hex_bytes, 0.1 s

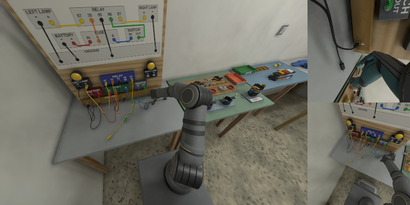R 89 601 619, 64 74 21, -31 0 95, 25, tips 13 13 104, 13 66 105, 5 37 62. Base. Head -15 48. Camera 669, 0 74 67, 100 0 0

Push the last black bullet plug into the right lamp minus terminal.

8398048367FC7EE805ADE800800800800800800800800800800800800800800
